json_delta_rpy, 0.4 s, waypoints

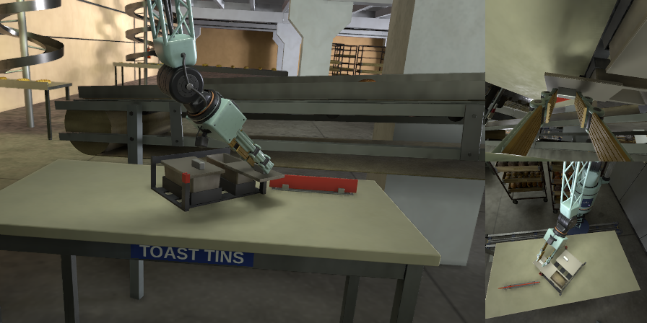R 765 -520 122, 48 -58 -66, 77 64 0, 43. Base. Camera -323 -491 423, 96 1 -27, 3 -100 6

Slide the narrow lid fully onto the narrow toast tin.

{"arm": {"position": {"x": 42.3, "y": 34.9, "z": 0.3}, "rotation": {"roll": 0.1, "pitch": -0.1, "yaw": 0.2}, "grip": 0.17}}
